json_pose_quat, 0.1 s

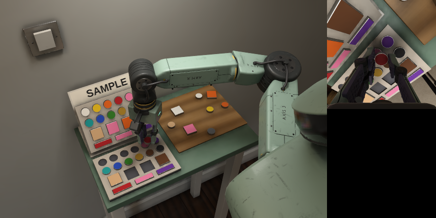R 639 84 59, 0 -1 -100, -78 -63 1, 24. Base. Camera 63 354 833, 61 -35 -72, -51 -86 -1
{"arm": {"position": [0.639, 0.084, 0.059], "rotation": [0.003, 0.902, -0.432, -0.001], "gripper": 0.024}, "base": [0.000, 0.000, 0.000]}

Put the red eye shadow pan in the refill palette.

{"arm": {"position": [0.647, 0.119, 0.052], "rotation": [-0.001, 0.909, -0.416, -0.003], "gripper": 0.019}}
